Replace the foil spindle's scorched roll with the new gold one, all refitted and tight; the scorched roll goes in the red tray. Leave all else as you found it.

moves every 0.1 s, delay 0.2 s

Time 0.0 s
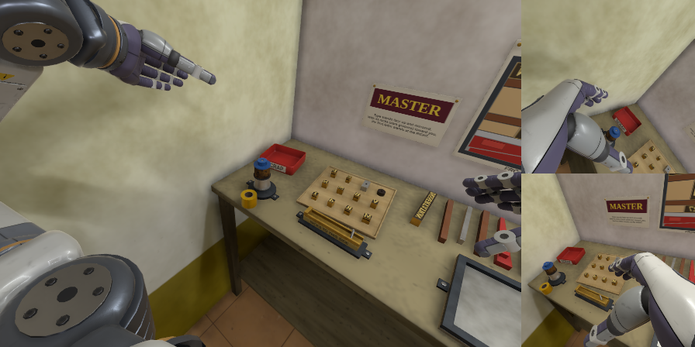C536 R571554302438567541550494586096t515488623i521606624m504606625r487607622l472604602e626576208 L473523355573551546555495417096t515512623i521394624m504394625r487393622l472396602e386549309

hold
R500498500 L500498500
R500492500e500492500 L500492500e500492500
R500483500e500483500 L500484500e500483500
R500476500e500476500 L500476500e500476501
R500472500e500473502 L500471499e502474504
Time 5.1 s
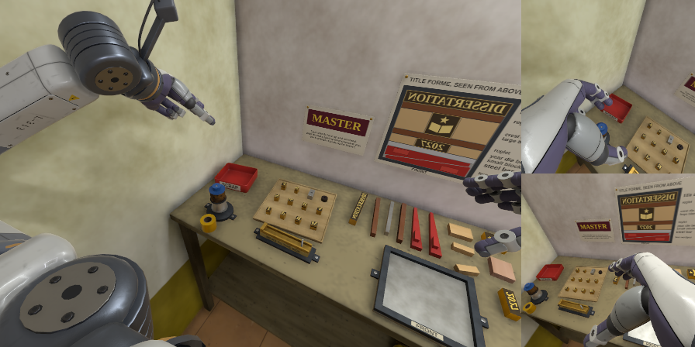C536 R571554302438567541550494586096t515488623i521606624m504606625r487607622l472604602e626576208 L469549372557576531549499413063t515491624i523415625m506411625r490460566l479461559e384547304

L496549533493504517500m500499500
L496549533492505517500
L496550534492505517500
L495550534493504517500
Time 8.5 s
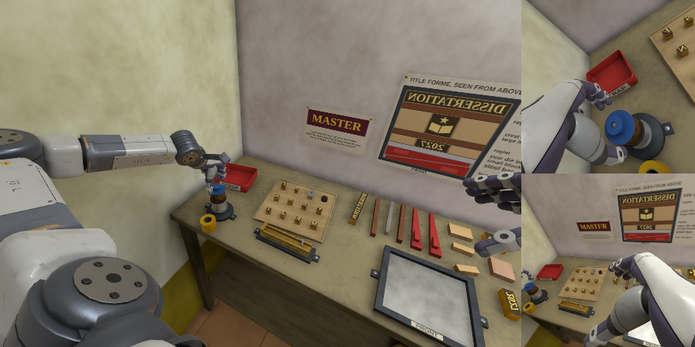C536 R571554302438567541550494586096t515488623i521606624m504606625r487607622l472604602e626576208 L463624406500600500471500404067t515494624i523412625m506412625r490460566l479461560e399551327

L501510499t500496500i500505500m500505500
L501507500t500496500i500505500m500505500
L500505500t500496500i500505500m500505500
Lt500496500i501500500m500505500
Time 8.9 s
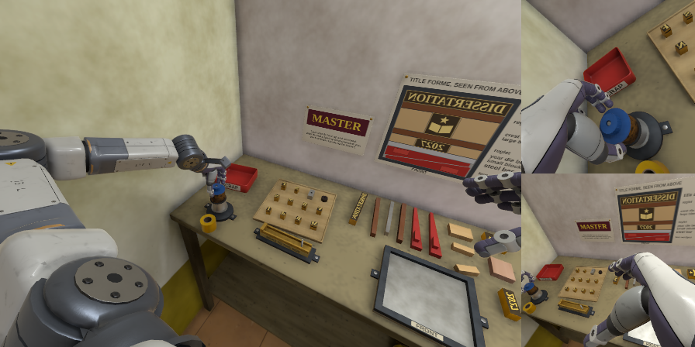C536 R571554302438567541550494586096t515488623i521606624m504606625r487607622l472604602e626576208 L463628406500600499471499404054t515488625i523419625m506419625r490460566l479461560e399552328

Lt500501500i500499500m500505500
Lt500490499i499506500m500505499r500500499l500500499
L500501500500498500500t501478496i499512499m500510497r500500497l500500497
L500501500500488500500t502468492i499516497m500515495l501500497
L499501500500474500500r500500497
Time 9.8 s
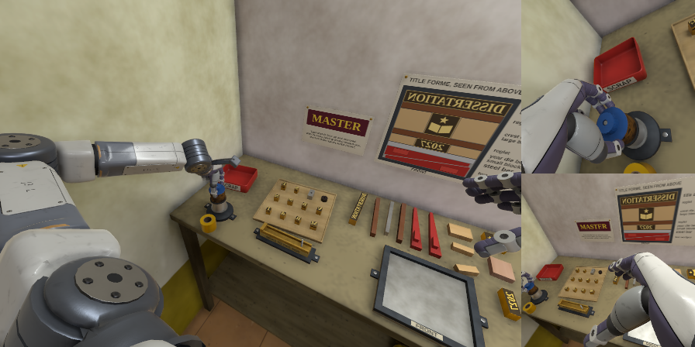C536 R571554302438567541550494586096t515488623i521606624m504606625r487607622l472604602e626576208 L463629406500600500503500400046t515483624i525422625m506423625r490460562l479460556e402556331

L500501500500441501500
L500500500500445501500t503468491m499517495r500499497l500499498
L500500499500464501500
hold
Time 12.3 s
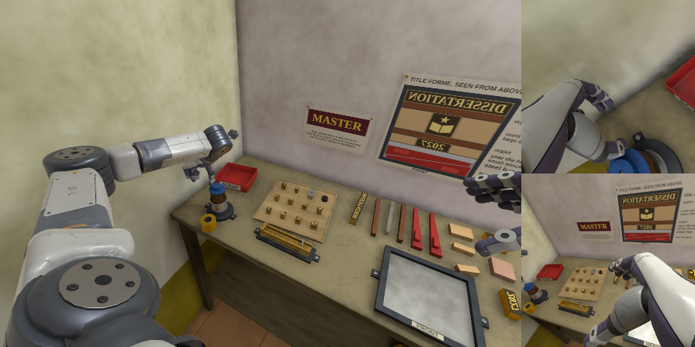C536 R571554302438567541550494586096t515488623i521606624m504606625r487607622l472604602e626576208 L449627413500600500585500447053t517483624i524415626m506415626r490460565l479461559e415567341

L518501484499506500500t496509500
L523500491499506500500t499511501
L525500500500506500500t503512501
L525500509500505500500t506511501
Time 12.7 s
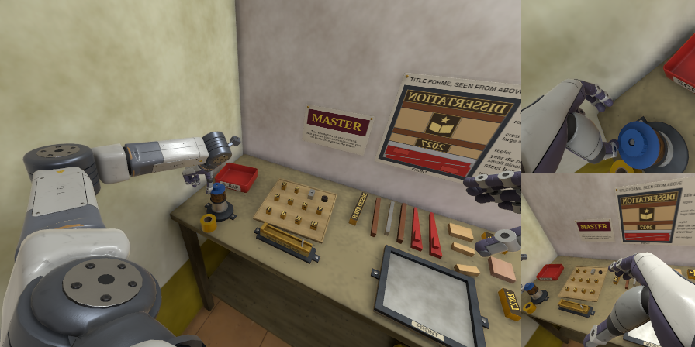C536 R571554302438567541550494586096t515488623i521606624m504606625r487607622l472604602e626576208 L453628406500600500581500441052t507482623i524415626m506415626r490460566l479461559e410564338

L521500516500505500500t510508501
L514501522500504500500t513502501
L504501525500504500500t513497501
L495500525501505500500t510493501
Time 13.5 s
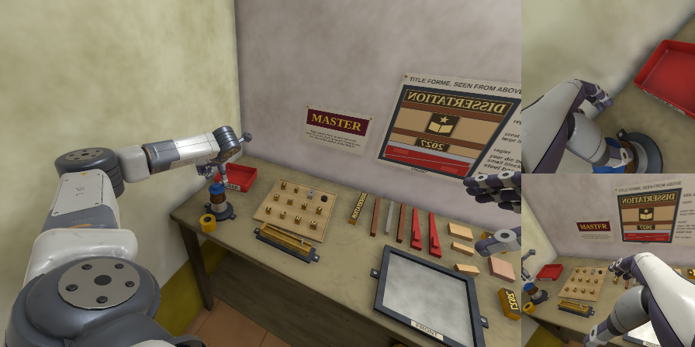C536 R571554302438567541550494586096t515488623i521606624m504606625r487607622l472604602e625575208 L459627418500600500571500429068t522498624i524415626m506415626r490460566l479461559e417569343

L479500487500505500500t493494500
L487500479500506500500t491499501
L497500476500506500500t489504501
L508501477500506500500t489508501
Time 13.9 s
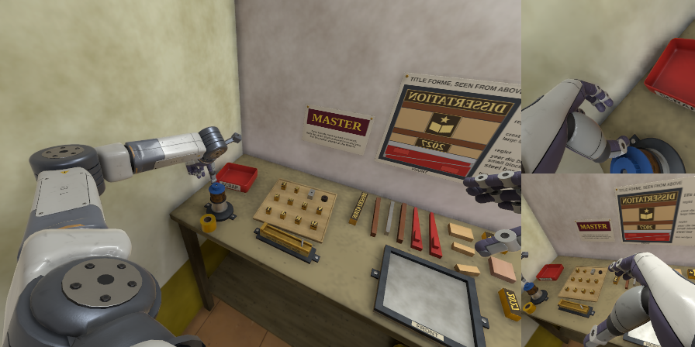C536 R571554302438567541550494586096t515488623i521606624m504606625r487607622l472604602e626575207 L451627416500600500566500425052t523482624i524415626m506415626r490460566l479461559e411565339

L516501481499506500500t492513500
L523500487499505500500t497515500
L526500496500505500500t502515500
L527500504500505499500t506512501
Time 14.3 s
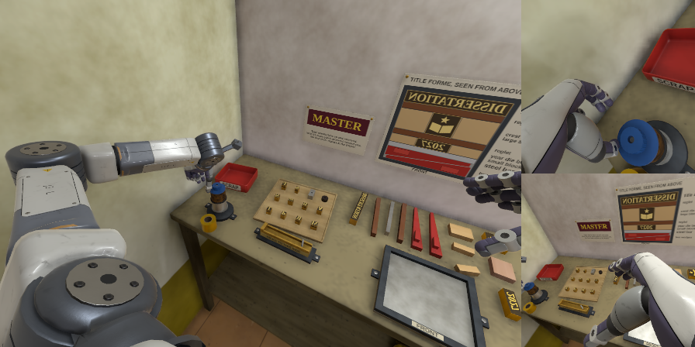C536 R571554302438567541550494586096t515488623i521606624m504606625r487607622l472604602e626576208 L454627409499600500560500420053t508483624i524415626m506415626r490460566l479461559e407561336

L523501513500505499500t510506501
L517501519500505500500t512500501
L509501523500505500500t511496501
L500500524500505500500t508492501
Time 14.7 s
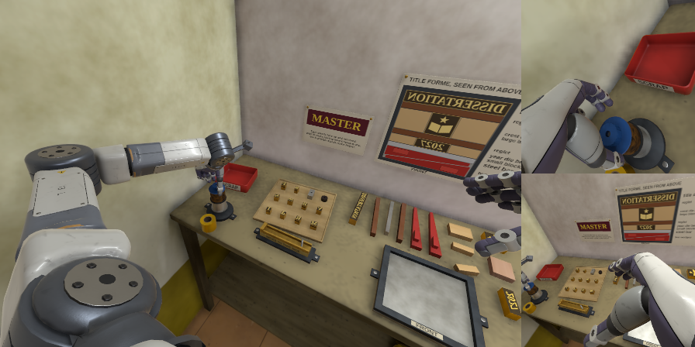C536 R571554302438567541550494586096t515488623i521606624m504606625r487607622l472604602e626576208 L463627411500600500554500416071t509501623i524415626m506415626r490460566l479461559e410564339

L491500522500505500500t504490500
L483500518501505500500t501488500
L478500509501505500500t497487500
L475500500501505500500t494489500
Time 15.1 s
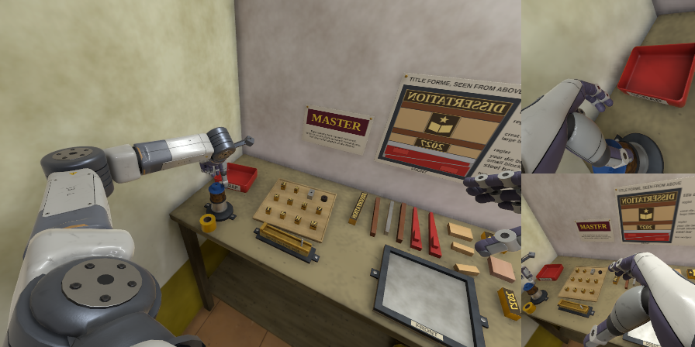C536 R571554302438567541550494586096t515488623i521606624m504606625r487607622l472604602e625575208 L463627419500600499548499412068t523498624i524415626m506415626r490460566l479461559e414567341

L477500490500505500500
L483500481500505500500t490500501
L493500477500506500500t489505501
L504501476499506500500t490510501
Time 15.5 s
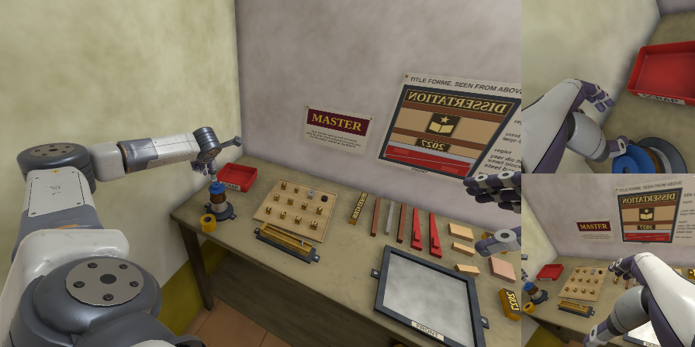C536 R571554302438567541550494586096t515488623i521606624m504606625r487607622l472604602e626575207 L455627419500600500542500409051t522481623i524415626m506415626r490460566l479461559e409563337

L513501479499506500500t493514500
L521500484500506500500t499514500
L525500492500505500500t503513500
L527500500500505499500t508510501
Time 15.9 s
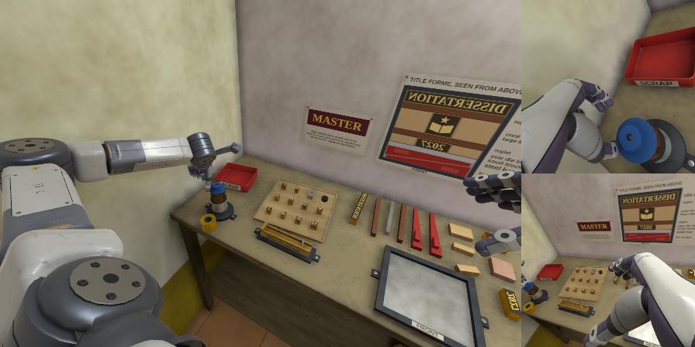C536 R571554302438567541550494586096t515488623i521606624m504606625r487607622l472604602e626576208 L456627411500600500535500406055t506485624i524415626m506415626r490460566l479461559e404558333

L525501508500505499500t511505501
L520501516500505500500t512499501
L513501521500505500500t511494501
L504501525500505500500t508491501
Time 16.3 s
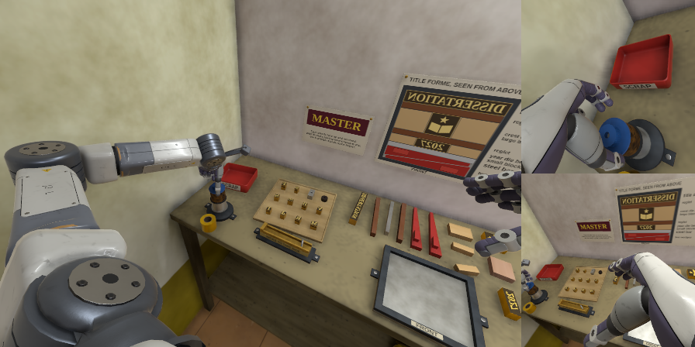C536 R571554302438567541550494586096t515488623i521606624m504606625r487607622l472604602e626576208 L465627411500600500528500404071t510501624i524415626m506415626r490460566l479461559e406561336

L494501524500505500500t503489500
L486500520500505500500t499488500
L480500512501505500500t496488500
L476500503501505500500t493492500
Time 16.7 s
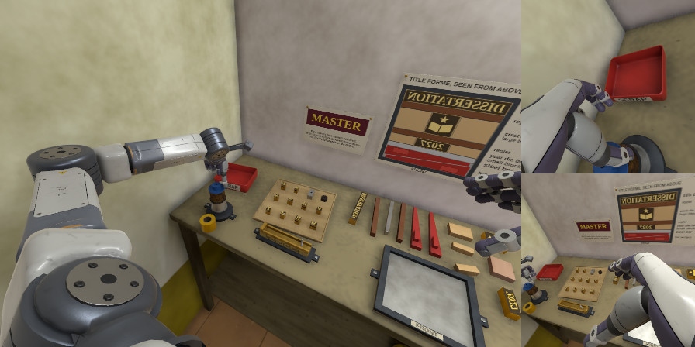C536 R571554302438567541550494586096t515488623i521606624m504606625r487607622l472604602e625575208 L466627419500600499521499402067t524497624i524415626m506415626r490460566l479461559e410565339

L476500492500505500500t491497500
L481501484500505500500t489502500
L490501478500506500500t489506501
L500501475500506500500t491512501
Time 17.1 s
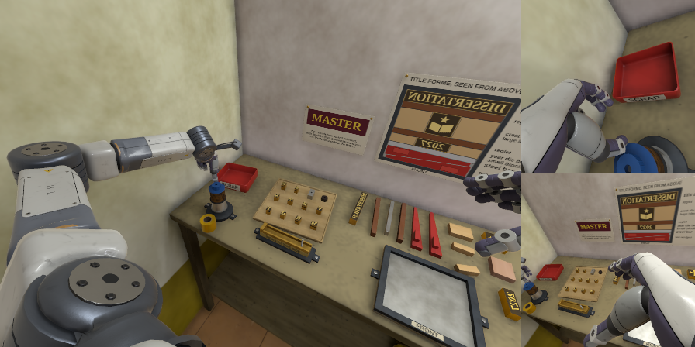C536 R571554302438567541550494586096t515488623i521606624m504606625r487607622l472604602e626575207 L458627420500600500515500401049t521480623i524415626m506415626r490460566l479461559e407561336

L509500476500506500500t496514501
L517500482500505500500t501511500
L522500490499505500500t505506500
L525501498499505500500t507502500
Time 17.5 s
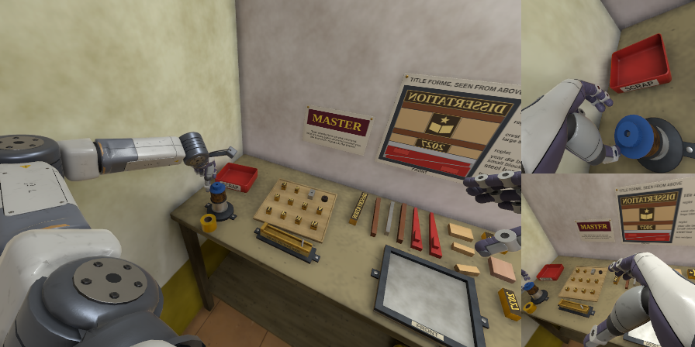C536 R571553302438567541550494586096t515488623i521606624m504606625r487607622l472604602e626576208 L458627412500600501507501400061t507492624i524415626m506415626r490460566l479461559e402556331

L524500505500505500500t508497501
L521500513500505499500t507493501
L514500520500505499500t504490501
L506501524500505500500t501490500
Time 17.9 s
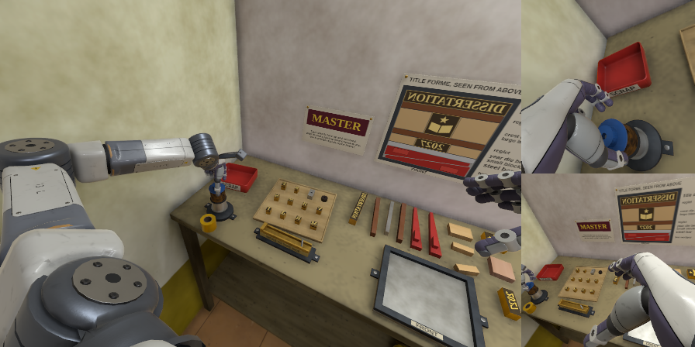C536 R571554302438567541550494586096t515488623i521606624m504606625r487607622l472604602e626576208 L467626411500600500500500400070t515500624i524415626m506415626r490460566l479461559e404558334

L504498516501504500500t498491500
L509494500t495494500
L508491485500501500500t495497500
L498493474t497501500
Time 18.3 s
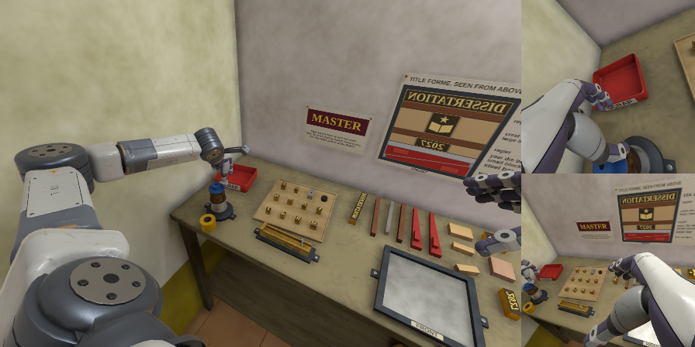C536 R571554302438567541550494586096t515488623i521606624m504606625r487607622l472604602e626575207 L471626417500600500494500400059t519489624i524415626m506415626r490460566l479461559e408563337

L484496474t499503500
L474498478500500500500
L475498487
L486500494
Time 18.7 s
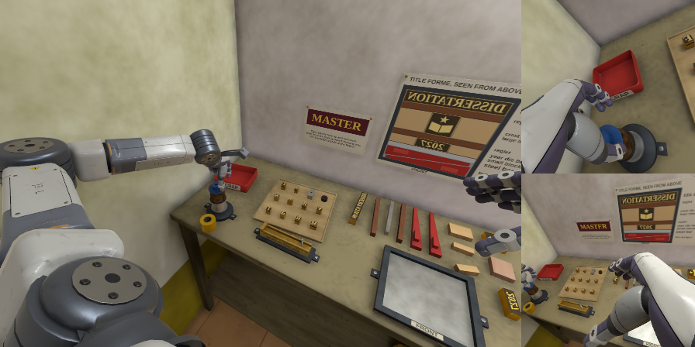C536 R571554302438567541550494586096t515488623i521606624m504606625r487607622l472604602e626575208 L468624408500600500494500400059t515490624i524415626m506415626r490460566l479461559e404558333

hold
L501500501
hold
Lt500495500i500505500m500505500
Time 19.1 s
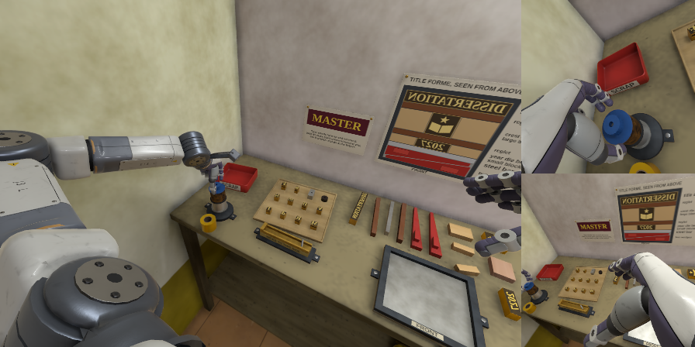C536 R571554302438567541550494586096t515488623i521606624m504606625r487607622l472604602e626576208 L463624406500600500493500400060t515490624i524415626m506415626r490460566l479461559e400553329

L500501500
L500502500t500495500m500505500
Lt500496500i500505500m500505500
Lt500496500i500505500m500505500
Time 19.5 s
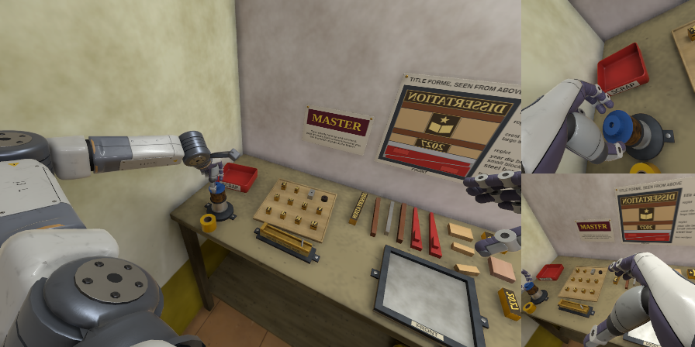C536 R571554302438567541550494586096t515488623i521606624m504606625r487607622l472604602e626576208 L463624406500600500494500400052t515487624i524419626m506420626r490460566l479461559e400553329

Lt500496500i500505500m500505500
L500500500t500496500i500506500m500505500
L500501500t500496500i500506500m500505500
Lt500496500i500506500m500506500
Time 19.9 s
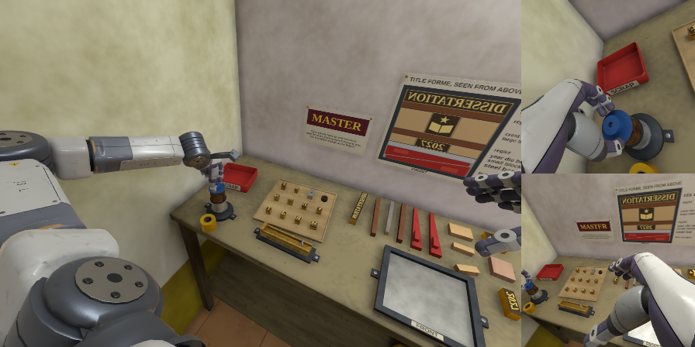C536 R571554302438567541550494586096t515488623i521606624m504606625r487607622l472604602e626576208 L463624406500600500494500400040t515481624i524426626m506427626r490460566l479461559e400553329

Lt500496500i500506500m501506500
Lt500496500i500506500m501506500
Lt500495500i500506500m500506500
Lt500495500i500506500m500506500
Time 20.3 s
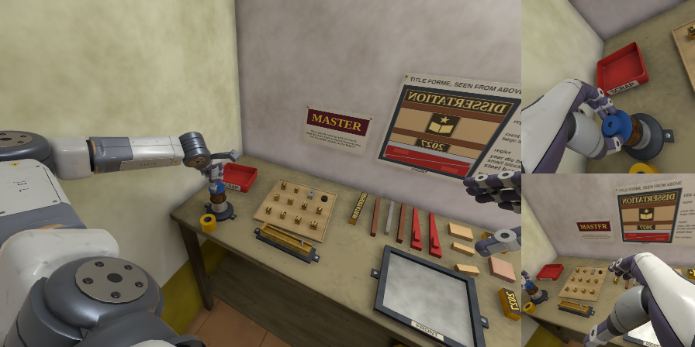C536 R571554302438567541550494586096t515488623i521606624m504606625r487607622l472604602e626575208 L463624406500600500494500400029t515477624i524433626m506433626r490460566l479461559e400553329

Lt499500500m500501500
Lt500492498i499504498m500504498r500500499
Lt501484496i498507497m499507496r500500497l500500498
L500501499500496500500t502482495i498508497m499509496
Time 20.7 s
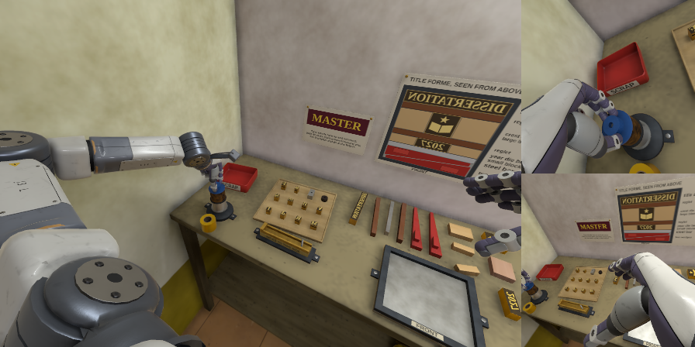C536 R571554302438567541550494586096t515488623i521606624m504606625r487607622l472604602e626576208 L463624406500600500494500400024t515476625i524437626m507436626r490460566l479461559e400553329

L500501500500477500500t501486496i499507498m500507497r500500497l501500497
L500500500500456500500r500500497
L500500500500445500500m500508497r500500497l501499498
L500500500500445501500t501484496i498508498m499509497r500500497l500500498e532528527
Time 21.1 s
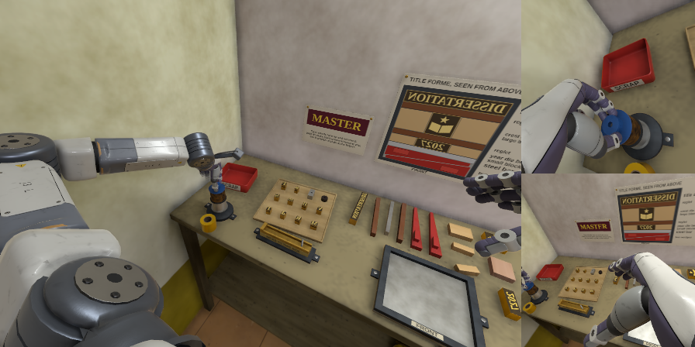C536 R571554302438567541550494586096t515488623i521606624m504606625r487607622l472604602e626576208 L463624406500600500514500401022t515474624i524437625m506436625r490460563l479461557e401555331

L500498500500463501500t502482495i498509497m499510496r500500497l500500498
L501496500t502481495i498510497l500500498
L500497499r500499498l500499498
Lt501487497i499507498m500507497l500499498
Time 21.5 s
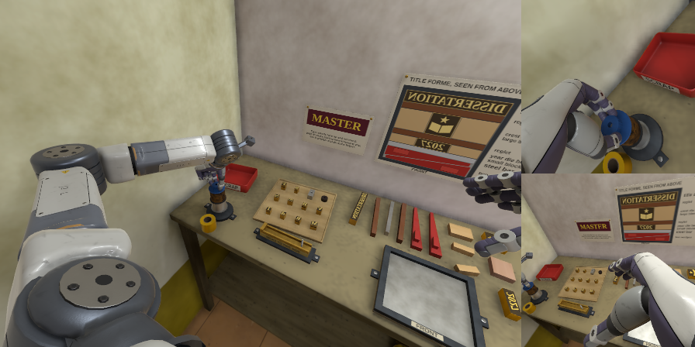C536 R571554302438567541550494586096t515488623i521606624m504606625r487607622l472604602e625576207 L463624406500600500568500427022t515473624i523437625m506436625r491460559l479460554e412565339

Lr499499498
L500500500r499499499l500499499
L500500500500499500500
hold
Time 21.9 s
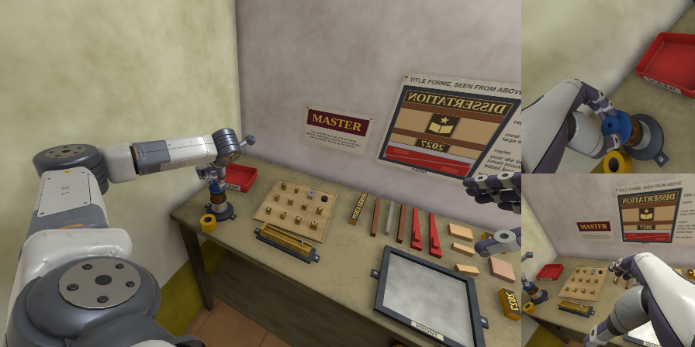C536 R571554302438567541550494586096t515488623i521606624m504606625r487607622l472604602e626576208 L463623406500600500568500427022t515474624i524437625m506436625r490459557l479459552e412565340

Lr500498499
L501494500
L502483501
L509476505
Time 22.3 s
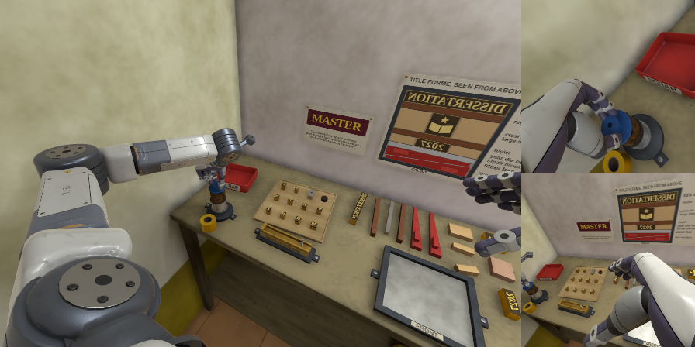C536 R571554302438567541550494586096t515488623i521606624m504606625r487607622l472604602e626576208 L463623406500600500569500427022t515474624i524437625m506436625r490458556l478458551e413565340

L522477512
L534490518
L542508523
L541526523t501486496
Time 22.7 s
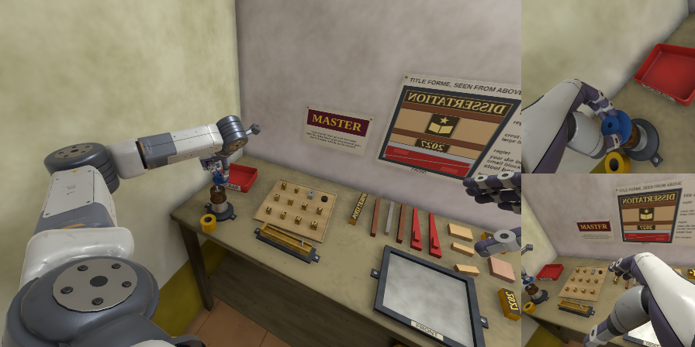C536 R571554302439567541550494586096t515488623i521606624m504606625r487607622l472604602e626576208 L469615409500600500569500427022t515474624i524437625m506436625r490457556l478458551e416566342

L535539520
L525548515t502484496i499508498m500509497
L518554510t502482495i499509497
L511555506t502481495m499510496
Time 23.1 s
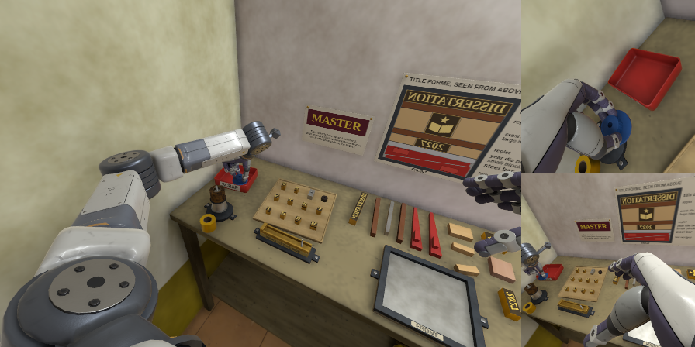C536 R571554302439567541550494586096t515488623i521606624m504606625r487607622l472604602e626576208 L485628418500600500569500427022t515474624i524437625m506436625r490457556l478458551e435576350

L505551503
L502540501
L500528500
L500516500
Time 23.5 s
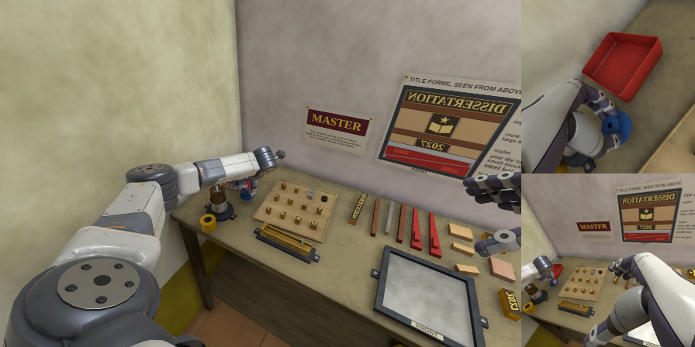C536 R571554302438567541550494586096t515488623i521606624m504606625r487607622l472604602e626576208 L488647420500600500569500427021t515474624i524438625m506437625r490457556l478458551e441582350

L500507500t501487496i499506498m500507497
hold
hold
Lt501486497
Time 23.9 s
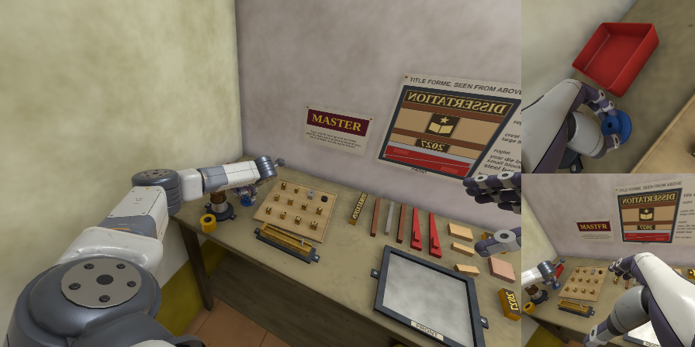C536 R571554302438567541550494586096t515488623i521606624m504606625r487607622l472604602e626576208 L489653420500600500569500427022t515474624i524438625m506437625r490457556l478458551e443585350

Lt501490498i499504499m500505498
L499499500t500496500i500501500m500502500
L500498500t500501500i500499500m500499500
L500497500t500503500i500497500m500497500
L500494500t500505500i500495500m500495500
L500484500t500517500i500481500m500481500r500500503l500501502
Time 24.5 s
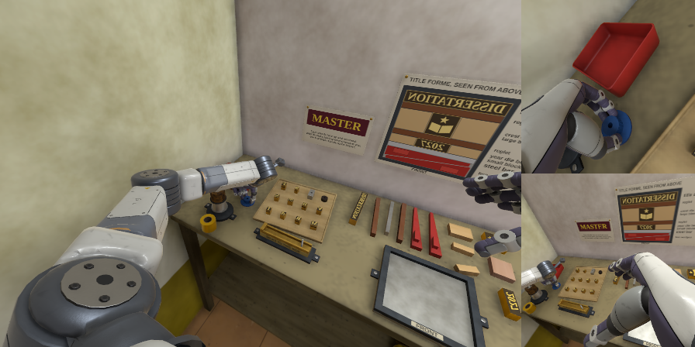C536 R571554302438567541550494586096t515488623i521606624m504606625r487607622l472604602e626576208 L489652420500600500569500427025t515476624i524437625m506436626r490457556l478458551e443585349

L499472500502498499500i500479500m500479500r500501504l500502505
L494458501506494498500r500502507l500501504
L488450500510490497500
L478448499513487496500m500499500r500500503l500500502
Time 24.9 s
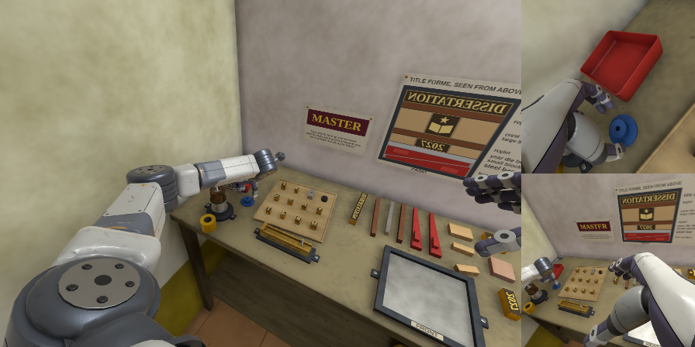C536 R571554302438567541550494586096t515488623i521606624m504606625r487607622l472604602e626576208 L488645420501600502570501429059t515491624i524417626m506416626r490458559l478460555e441583350

L469453496513486495500r500500502
L460461489513486495500r500500502
L457472479513486495500l501500502
L461488468513487496500
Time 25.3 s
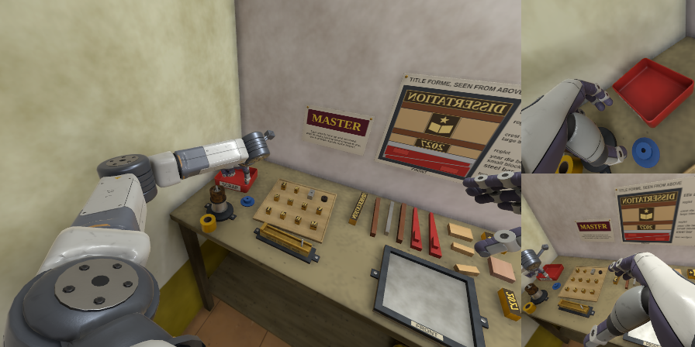C536 R571554302438567541550494586096t515488623i521606624m504606625r487607622l472604602e626576208 L479624420505598520582508443065t515494624i524414625m506413625r490459564l478460557e431576348

L470502462512488496500r500501501
L482514470508491497500l500501501
L492518484504494498500
L499515495
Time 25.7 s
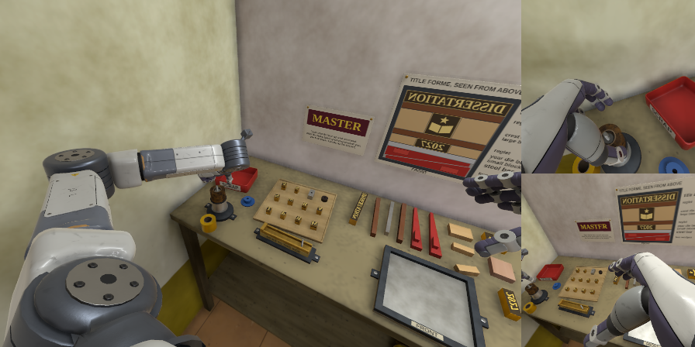C536 R571554302438567541550494586096t515488623i521606624m504606625r487607622l472604602e626576208 L464620408506592538591511460065t515494624i524414625m506413626r490460566l479460559e414568341

L501507499500499500500
L500501500500500500500
hold
L500500500
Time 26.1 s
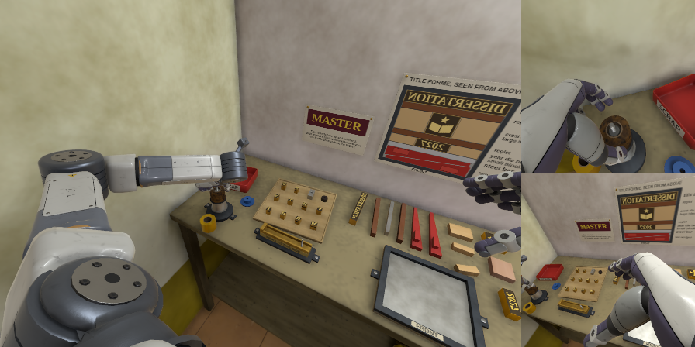C536 R571554302438567541550494586096t515488623i521606624m504606625r487607622l472604602e626576207 L463625405505591540593511464065t515494624i524414625m506413626r490460566l478461559e412567339

L501505500t500494500i499505500m500505500
L501512500
L500516500i500505500m500505500
L499516500t500496500i500505500m500505500
